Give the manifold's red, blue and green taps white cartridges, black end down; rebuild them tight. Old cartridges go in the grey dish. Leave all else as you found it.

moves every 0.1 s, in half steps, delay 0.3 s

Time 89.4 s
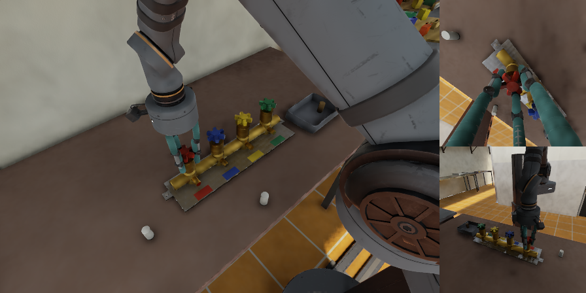C547 R468613345500600500434500575039e496495318

R500500500500506500500
R500500500500506500500
R500500500500506500500
R500500500500506500500
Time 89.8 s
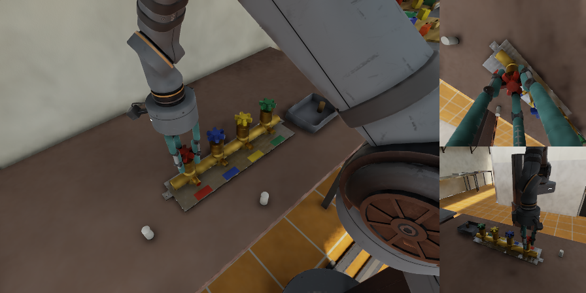C547 R468613345500600500439500579039e496495318

R500500500500506500500
R500500500500506500500
R500500500500508500500
hold
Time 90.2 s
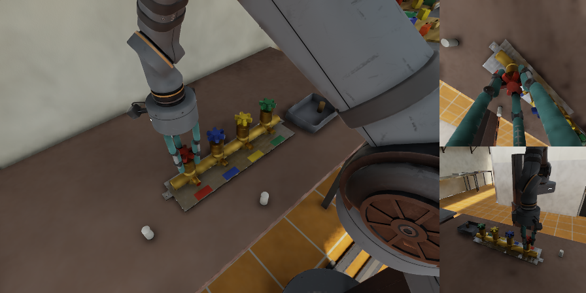C547 R468613345500600500441500581039e496495318

R500500500500506500500
R500500500500508500500
R500500500502512499500
R500500500500516500500
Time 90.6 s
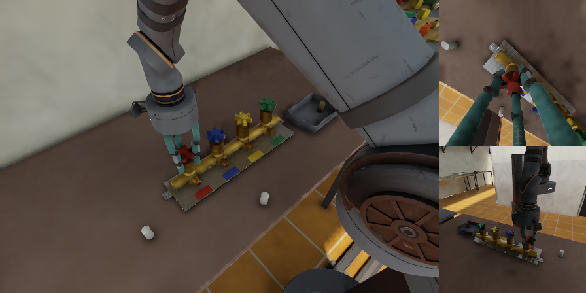C547 R468613345500600500444500583039e496495318

R500500500500498500500
hold
hold
hold
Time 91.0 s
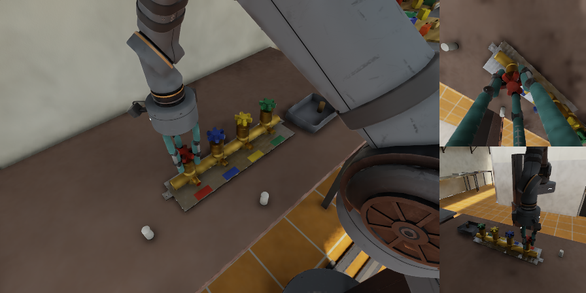C547 R468613345500600500446500584039e496495318

hold
R500500500500498500519
hold
hold
hold
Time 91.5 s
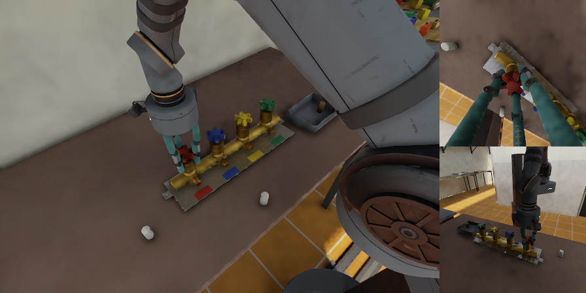C547 R468613345500600500445500584039e496495318

hold
hold
R500486500
R500464500
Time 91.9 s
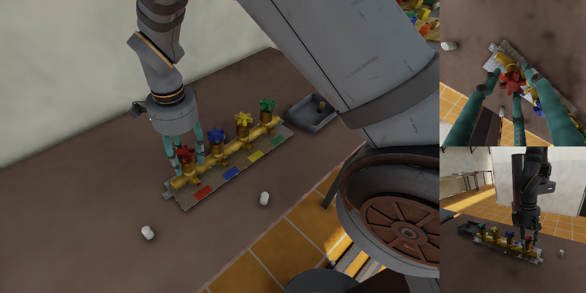C547 R468613345500600500445500583058e496495318

R503440501
R503420503
R520422515500496500500
R546442539499494498500
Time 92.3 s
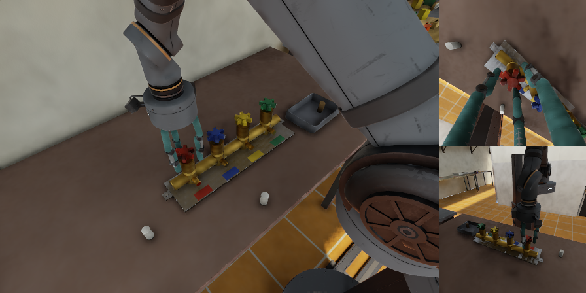C547 R468608345500600500444500583058e497493316

R569468557497492499500
R579488565498490501500
R568504555500492500500
R544518535500494500500
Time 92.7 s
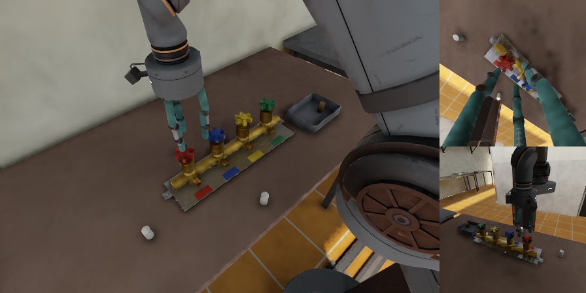C547 R475593350500600500442500581058e505484314

R520522515499496498500
hold
hold
R499500498
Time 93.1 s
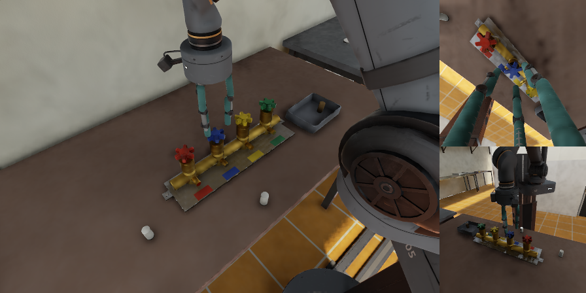C547 R487595360499600499437500578058e513483322

hold
R500512500
R500532500
R501554497
